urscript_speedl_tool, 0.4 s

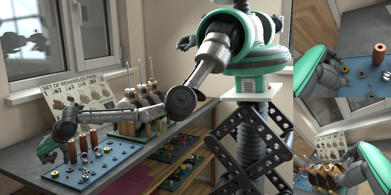R 186 107 1472, -50 47 -72, -82 0 57, 21, tips 14 22 125, 15 72 126, 6 43 74, -10 40 66, -22 39 59. L -327 419 835, 6 95 31, 98 0 -19, 21, tips 15 -22 124, 15 -73 126, 6 -43 74, -10 -40 66, -21 -39 60. Base. Camera 490, -1 25 97, 100 6 0

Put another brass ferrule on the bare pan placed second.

speedl(in_tool([0.000, 0.000, 0.000, 0.00, 0.00, 0.00]), a=5) # right
rq_move(199) # right
set_thumb([0.000, 0.000, 0.000]) # right
set_index([0.000, 0.000, 0.000]) # right
set_middle([0.000, 0.000, 0.000]) # right
set_ring([0.000, 0.000, 0.000]) # right
set_little([0.000, 0.000, 0.000]) # right
speedl(in_tool([-0.025, -0.037, 0.056, -0.01, 0.00, 0.00]), a=5) # left
rq_move(199) # left
set_thumb([0.000, 0.000, 0.000]) # left
set_index([0.000, 0.000, 0.000]) # left
set_middle([0.000, 0.000, 0.000]) # left
set_ring([0.000, 0.000, 0.000]) # left
set_little([0.000, 0.000, 0.000]) # left
set_base([0.000, 0.000, 0.000])
